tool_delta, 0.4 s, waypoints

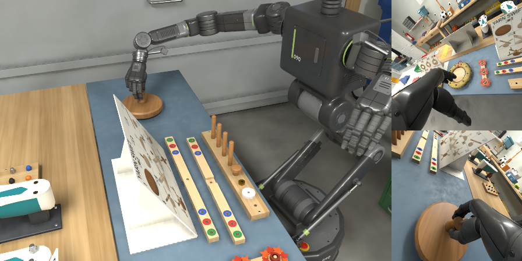R -232 777 1366, 0 100 0, -22 0 -98, 24, tips 15 27 125, 23 65 126, 7 66 126, -10 40 66, -21 39 60. L 361 468 653, -1 100 0, 70 0 71, 96, tips 15 12 123, 21 -106 124, 4 -106 125, -13 -107 122, -28 -104 102. Base. Camera 852, 0 58 82, 100 0 0

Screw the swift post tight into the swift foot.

R499501500500500503483t500511497i500495498m499495498r500500497l500500497 L500499501 B500500500
